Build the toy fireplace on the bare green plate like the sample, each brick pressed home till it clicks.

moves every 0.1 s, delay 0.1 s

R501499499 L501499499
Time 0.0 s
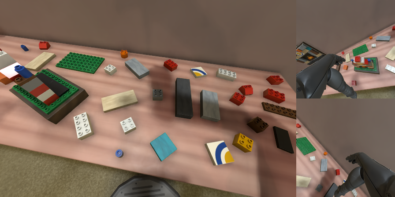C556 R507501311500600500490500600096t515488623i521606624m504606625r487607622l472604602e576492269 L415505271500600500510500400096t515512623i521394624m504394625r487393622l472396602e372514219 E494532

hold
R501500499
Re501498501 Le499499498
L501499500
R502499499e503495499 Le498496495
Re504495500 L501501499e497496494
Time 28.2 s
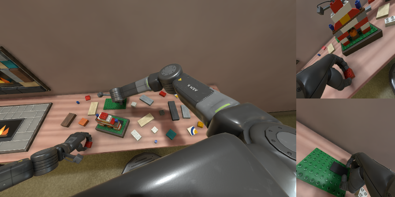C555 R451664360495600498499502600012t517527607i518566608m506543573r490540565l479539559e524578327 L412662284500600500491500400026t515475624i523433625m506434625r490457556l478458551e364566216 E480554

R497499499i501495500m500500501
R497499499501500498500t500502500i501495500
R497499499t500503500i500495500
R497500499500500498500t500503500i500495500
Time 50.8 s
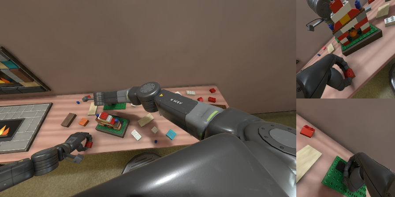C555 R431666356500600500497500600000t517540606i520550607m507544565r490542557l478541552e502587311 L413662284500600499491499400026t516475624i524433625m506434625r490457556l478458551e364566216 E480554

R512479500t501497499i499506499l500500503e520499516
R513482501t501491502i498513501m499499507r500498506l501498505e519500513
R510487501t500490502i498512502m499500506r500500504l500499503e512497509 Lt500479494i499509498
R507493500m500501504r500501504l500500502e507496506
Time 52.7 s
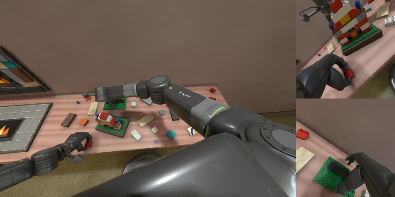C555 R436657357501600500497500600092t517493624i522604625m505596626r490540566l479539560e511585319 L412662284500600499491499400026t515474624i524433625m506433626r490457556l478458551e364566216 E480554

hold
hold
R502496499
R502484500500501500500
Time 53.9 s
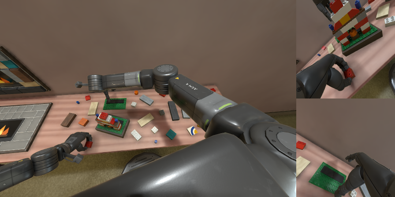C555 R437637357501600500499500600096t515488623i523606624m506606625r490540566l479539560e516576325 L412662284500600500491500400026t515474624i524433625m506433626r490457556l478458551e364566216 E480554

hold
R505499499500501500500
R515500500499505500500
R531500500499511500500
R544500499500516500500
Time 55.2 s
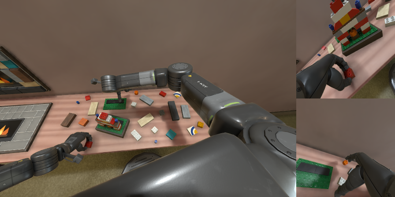C555 R459638356500600500526500597096t515488623i523606624m506606625r490540566l479539560e531577329 L412662284500600500491500400026t515474624i524433625m506433626r490457556l478458551e364566216 E480554

R507500498500502500500t500510501i500490501m500489500 L500481502
R516502496500506500500t500512501i500488501m500487500e508498502 L498476510i499510497m500511496
R526503495500511500500t500512500i500488500m500487500e513492505 L495476521500499500500t502485495m500511496
R536503494500515500500t500511500i500489500m500488500e517488507 L493480536500498500500t502484495
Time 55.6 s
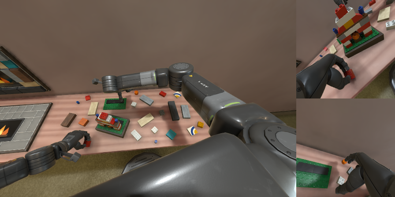C555 R462638355501600500530500595083t515498624i523596626m506596625r490540566l479539560e533577330 L412656285500600500491500400015t515467623i523438624m506437625r490457556l478458551e364563215 E480554

R543504493500518500500t500512500i500489500m500488500e521491506 L492486548
R545504491500519500500t500513500i500489500m500488500e523491505 L495490556500498500500
R545505491500519500500t500503500i500499500m500499500e522489505 L499494557t501482494i499507499m499510497
R546505491499520500500t501509499i500496499m500496499r500500498l500501498e523490504 L505497557500498500500
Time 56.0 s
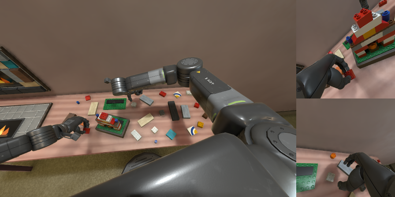C555 R478640352500600500552500585053t515513624i523581626m506580625r490540566l479539560e542573332 L408650304500600499493499400015t516468623i524439624m507438624r490457556l478458551e364560228 E480554

R546505491499519500500t500502500i500496500m500497500r500500501l500501500e524491503 L511500555500497500500
R547504490500520499500t500499500i500499500m500499500r500500501e524489502 L517502555500497500500t501481493i499508497m500510496
R547505490500520499500t500507499i500496500m500496500r500501500l501500500e523486502 L522504553
R546505491499520500500t500501500i500498500m500499500r500501500l500499500e526490500 L527505550500498501500
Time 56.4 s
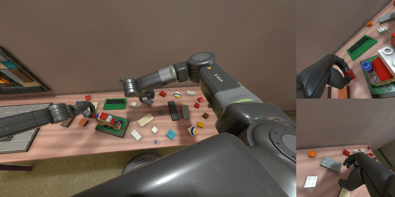C555 R497643348500600500574500567045t515517624i523577625m506577625r490540566l479540559e552569334 L412651328501600498497498400014t516469624i524440625m506439625r490457556l478458551e371560250 E480554

R545506491499519500500t500506500i500496500m500497500r500500499e527495498 L529508544500498501500
R545505491500519500500t500497500i501500500m500501500r500500501e527493497 L526509533501498500500
R545505490500519499500t500498500 L519511522
R544504490500519499500 L509510510
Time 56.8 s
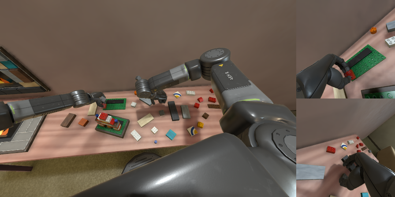C555 R516645344500600500590500543038t515521624i524574625m506575625r490541566l478539559e563565333 L423654346501600498499498400014t516469624i524440624m507439625r490457556l478458551e383563268 E480554

R544505490500519500500i500501500 L503509502
R544505490500519500500 L500505499
R545506490499520500500 L500502499
R545505491499520500500
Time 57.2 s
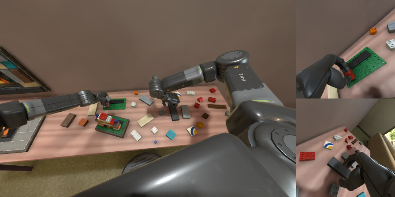C555 R535648341500600500599500516042t515518624i524576625m506576625r490541566l478539559e578565329 L425658350501600498500498400014t516469624i524441624m507440625r490457556l478458551e387567271 E480554

R545505491500520500500
R544505491500519499500
R544505491500519499500
R544505491500519500500
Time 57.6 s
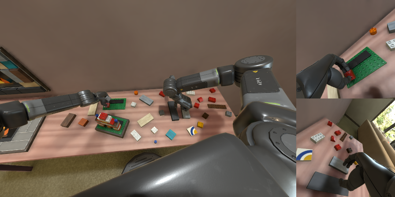C555 R554651337500600500599500487042t515518624i524576625m506576625r490541566l478539559e592565321 L425658350501600498500498400014t516469624i524441624m507440625r490457556l478458551e386567271 E480554

R545505490500519500500
R545504491500519500500
R544504490500519500500
R544504490500520499500
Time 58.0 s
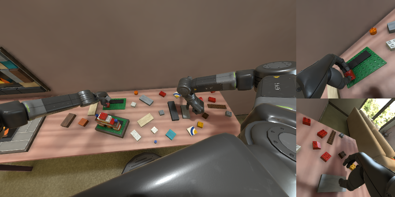C555 R573653334499600500592500460042t515518624i524576625m506576625r490541566l478539559e605564312 L425658350501600498500498400014t516469624i524441624m507440625r490457556l478458551e386567271 E480554

R542503491500519499500
R536503493500516500500
R529502493500513500500
R519502495500508500500
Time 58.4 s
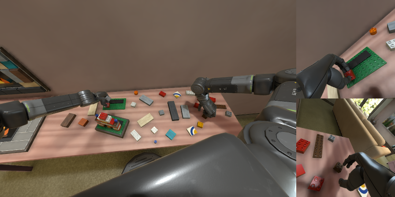C555 R590655330500600500578500437042t515518624i524576625m506576625r490541566l478539559e613562303 L425658350501600498500498400014t516469624i524441624m507440625r490457556l478458551e386567271 E480554

R509501497500504500500
hold
R500499499
hold
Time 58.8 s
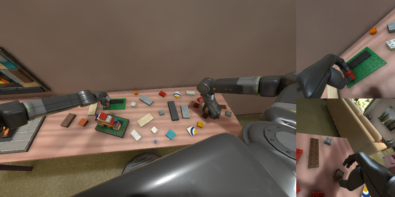C555 R596656329499600500572500431042t515518624i524576625m506576625r490541566l478539559e615561300 L425658350501600498500498400014t516469624i524441624m507440625r490457556l478458551e386567271 E480554

hold
hold
hold
R497499499
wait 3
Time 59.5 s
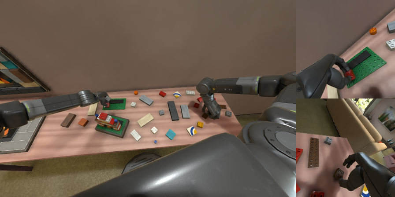C555 R595656329499600500572500431042t515518624i524576625m506576625r490541566l478539559e615562300 L425658350501600498500498400014t516469624i524441624m507440625r490457556l478458551e386567271 E480554

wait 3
R499501500501501499500 L499497499500500499500
R499504500 L499494499499500498500
R499508500 L498492500499500494500e498490500
R500511500t500502500i500497500m500498500 L498492499499500490500
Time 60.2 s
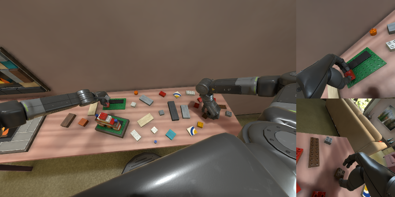C555 R595658330500600500572500430042t515518624i524576625m506576625r490541566l478539559e615562301 L425657350503600497500497400014t516469624i524441624m507440625r490457556l478458551e386566271 E480554

R500510500t500504500i500495500m500496500 L496493499498501487500
R499508499t500504500i500495500m500496500 L496495499498501485500e495497496
R499504499t500504500i500495500m500496500 L496497501499500485500e495505494
R499501499t500503500i500495500m500496500 L498501499499500488500e495512491
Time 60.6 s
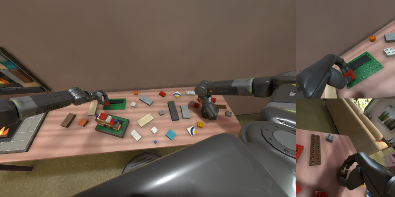C555 R595662330500600500572500430034t515522624i524571625m506572625r490541566l478539559e613564302 L424654350522597495498495400014t516469624i524441624m507440625r490457556l478458551e384562270 E480554

Rt500503500i500495500m500496500 L498501500500500492500
Rt500504500i500495500m500496500 L499503499500500495500
R500499499t500499500i499500500m500496500 L499502499
Rt500504499i499497499m500499499r500500499 L500501499
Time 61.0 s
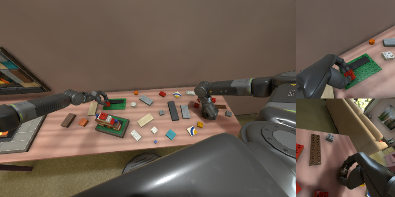C555 R595663330500600500572500430029t515523624i524567626m506568625r490541566l478539559e613564303 L424656350533594495498495400014t516469624i524441624m507440625r490457556l478458551e383568267 E480554

Rt501513497i499494498m500496498r500500497l501501498
Rt502521494i499490497m500493497
Rt502522494i499490497m500492497r500500497l501501497
Ri499489497m500491497r500500497
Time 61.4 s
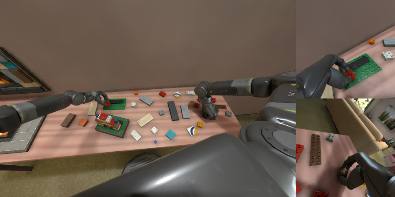C555 R595663330500600500572500430026t515525624i524566625m506567625r490541564l479539557e613564303 L424656350532594495498495400014t516469624i524441624m507440625r490457556l478458551e383568267 E480554

Rr500500497l500500498
Ri498489497r500500497l500500498
Rr500500497l500500498 L499498497
hold
